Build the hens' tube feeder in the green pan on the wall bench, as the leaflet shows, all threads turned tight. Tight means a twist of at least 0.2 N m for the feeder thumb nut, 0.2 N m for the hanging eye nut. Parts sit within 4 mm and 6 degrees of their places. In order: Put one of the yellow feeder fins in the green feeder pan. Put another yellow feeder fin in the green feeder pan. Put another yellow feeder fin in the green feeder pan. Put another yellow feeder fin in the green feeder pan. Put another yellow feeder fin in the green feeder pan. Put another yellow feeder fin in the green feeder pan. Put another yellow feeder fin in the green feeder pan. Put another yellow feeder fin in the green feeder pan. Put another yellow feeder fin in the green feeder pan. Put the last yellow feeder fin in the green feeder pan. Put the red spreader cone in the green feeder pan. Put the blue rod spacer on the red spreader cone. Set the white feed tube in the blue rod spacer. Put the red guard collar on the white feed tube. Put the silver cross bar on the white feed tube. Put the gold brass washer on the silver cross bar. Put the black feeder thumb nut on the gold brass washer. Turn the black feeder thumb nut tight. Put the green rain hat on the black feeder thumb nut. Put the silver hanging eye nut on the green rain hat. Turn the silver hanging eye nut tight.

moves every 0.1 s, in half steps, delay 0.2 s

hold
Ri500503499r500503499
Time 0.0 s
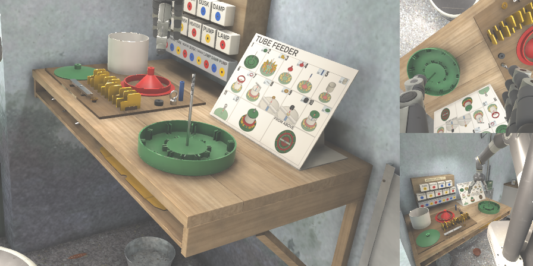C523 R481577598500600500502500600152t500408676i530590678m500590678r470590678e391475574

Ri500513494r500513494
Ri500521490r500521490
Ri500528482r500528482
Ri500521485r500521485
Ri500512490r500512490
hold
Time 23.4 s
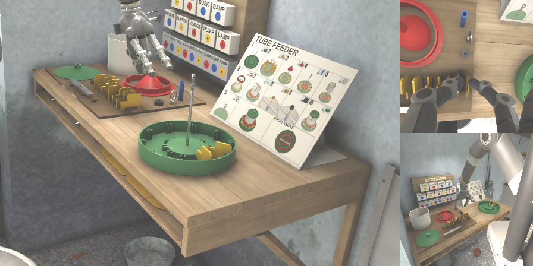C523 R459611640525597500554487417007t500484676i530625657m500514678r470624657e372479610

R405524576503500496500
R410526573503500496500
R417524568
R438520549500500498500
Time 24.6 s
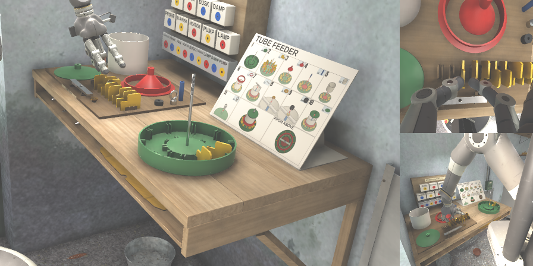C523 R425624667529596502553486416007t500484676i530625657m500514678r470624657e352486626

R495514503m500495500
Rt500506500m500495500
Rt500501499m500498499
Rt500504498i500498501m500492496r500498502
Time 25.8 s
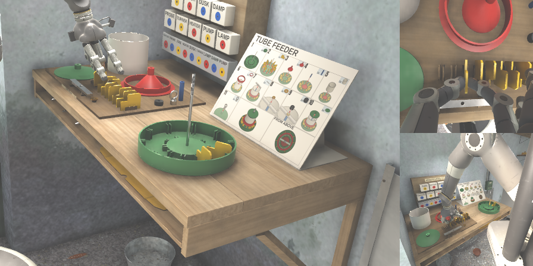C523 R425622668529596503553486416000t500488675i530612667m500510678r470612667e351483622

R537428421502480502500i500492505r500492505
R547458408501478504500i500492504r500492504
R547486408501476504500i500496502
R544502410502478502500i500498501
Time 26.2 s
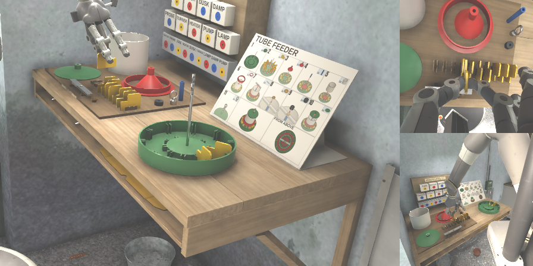C523 R431604655528596508563489423000t500488675i530602673m500510678r470602673e355471602

R540506411502482502500i500497501r500496502
R538506411502484502500
R539506407500486502500
R538506401500488502500i500498501
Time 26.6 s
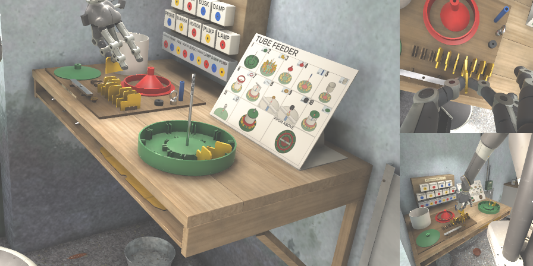C523 R440605635524596514575491434000t500488675i530598675m500510678r470597675e364468590

R537506392500490500500
R536506382500492500500
R535506378e522500463
R533506378e519502467
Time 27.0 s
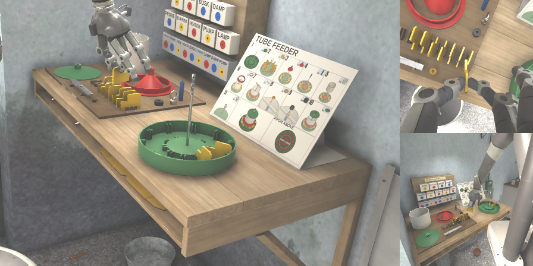C523 R449606612522596516580492441000t500488675i530595676m500510678r470595677e371467579

R533504378498500498500e523504467
R537504378498498498500
R543508381498496500500
R552512385498492500500
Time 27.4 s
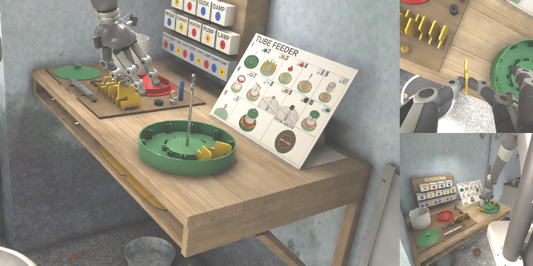C523 R457607585522596517581491442000t500488675i530595677m500510678r470595677e376467572

R561514390498486500500
R571516396498480500500
R582518403500474500500
R590520413500470500500
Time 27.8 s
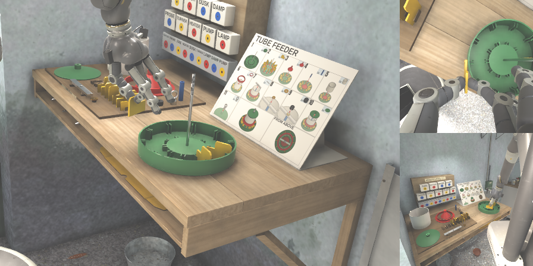C523 R469610559520596518586491449000t500488675i530595677m500510678r470595677e391473564

R593524419500468500500
R590524425500468500500
R574520439500474500500
R553516458500482500500
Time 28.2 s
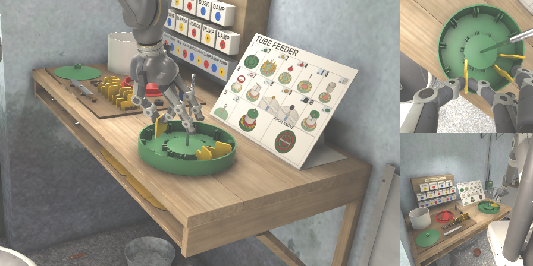C523 R489615540514596523596493471000t500488675i530595677m500510678r470595677e410488553

R530510478500490498500
R511504492498496498500
hold
hold
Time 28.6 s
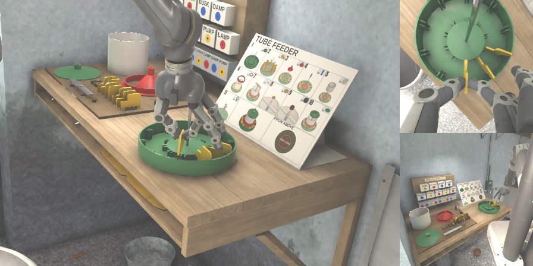C523 R499618532510596525598494483000t500488675i530595677m500510678r470595677e417496548

hold
hold
hold
R500500502
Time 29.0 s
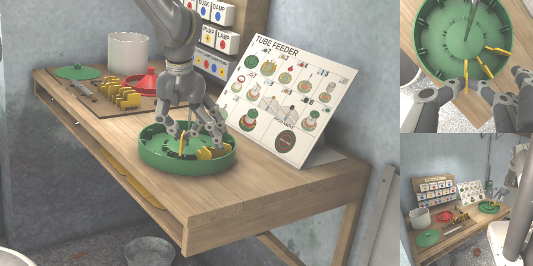C523 R499618532511596524598493483000t500488675i530595677m500510678r470595677e416496548

R500500502502500500500
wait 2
R500510502
R500520502500500498500
R500524498
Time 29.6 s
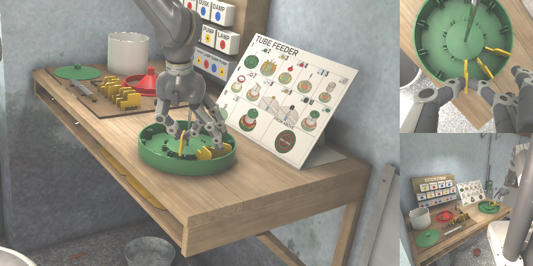C523 R499618532511596525598493483000t500488675i530595677m500510678r470595677e417496548

R499520494
R499520496
R500522498
R500522500
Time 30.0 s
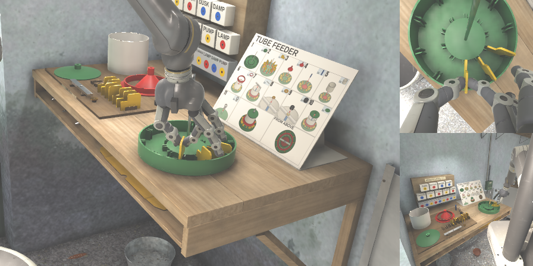C523 R499623532512596525598492484000t500488675i530595677m500510678r470595677e418498546

R500518500
R500514500
R500508500
R500504500
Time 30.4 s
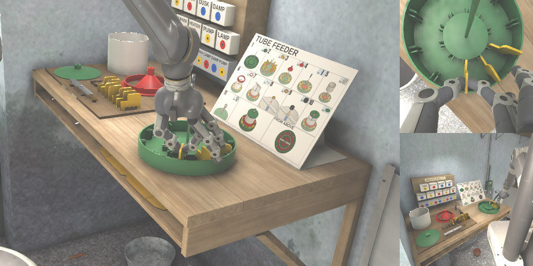C523 R499628532512596525598492483000t500488675i530595677m500510678r470595677e420500546

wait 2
Rt500505498m500491497
R500498502t500499500m500499500
Rt500498500m500501500
R500494500t500497500m500503500
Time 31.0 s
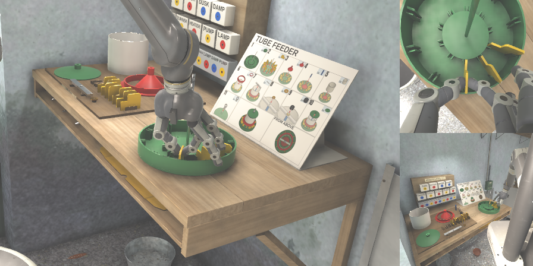C523 R499628532512596525598492483000t500487676i530595677m500511678r470595677e420501546

R500480500t500497500m500504500
R495464503500502500500t500501500m500500499e487480516
R479452521498512500500t500499500i500509496m500501500r500509496
R461448545498526500500i500517491r500517491
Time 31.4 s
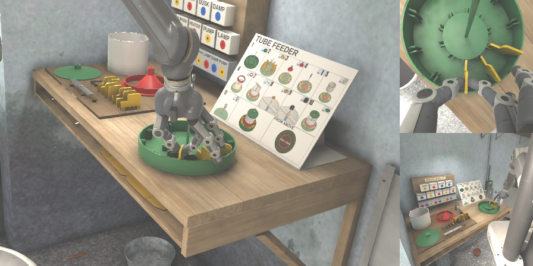C523 R499625532512596525598492483006t500484676i530595677m500514678r470595677e418498547

R439454569498540500500i500521487r500518489
R426466586498550502500i500519487r500514490
R425478590498550502500r500512491
R432484589497544504500i500509492r500512491
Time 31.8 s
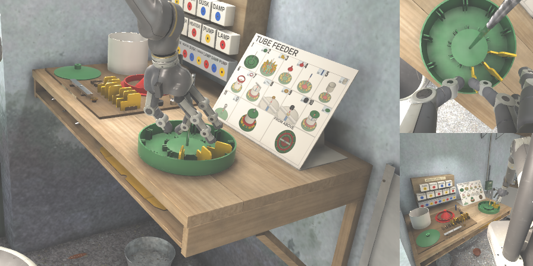C523 R489615543518596520591491460007t500484676i530612667m500514678r470610668e404483560

R440488586495538505500i500505495r500509493e440466560
R451490583493530505500e449474545
R455492582491526507500i500503498e456480538
R460494587491522507500r500503498e466488537
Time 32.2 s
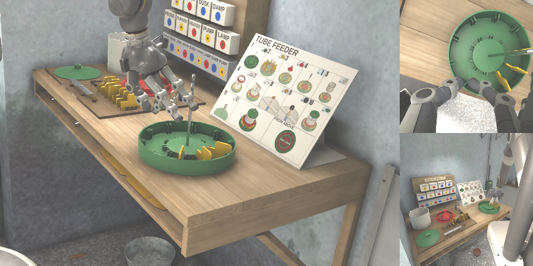C523 R474612563521597511573491433007t500484676i530623658m500514678r470624658e390474573

R465498594489518508500e474494538
R462502601491516509500r500502498e481500546
R461504609493514507500r500501499e479504555
R458508615493510507500
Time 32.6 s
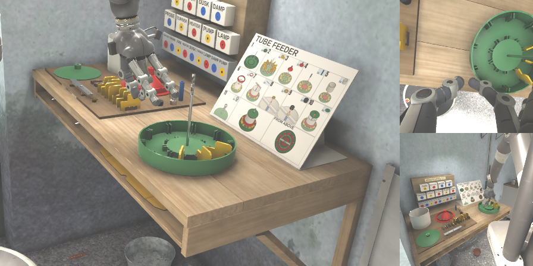C523 R465611583518598500562489423007t500484676i530625657m500514678r470624657e383472582

R457510619493508507500
R458512617495506505500
R458512617497504504500
R458512615497502504500
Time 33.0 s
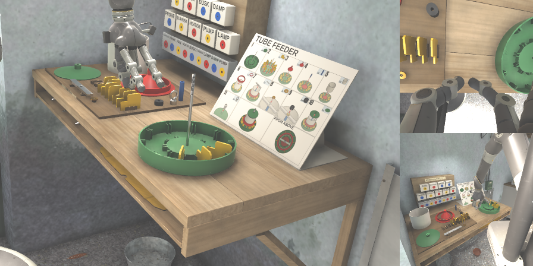C523 R455612609513599493557487419007t500484676i530625657m500514678r470625657e379475596

R458514615497502504500
R458516617498502502500
R458516617498500502500
R458516613499500504500
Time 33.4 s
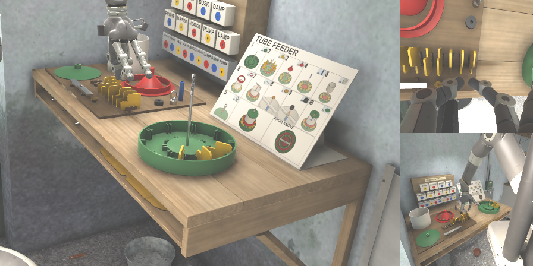C523 R446615634510599490555486418007t500484676i530625657m500514678r470625657e375480609

R461518607499502504500
R469518586
R478516561
R489510533
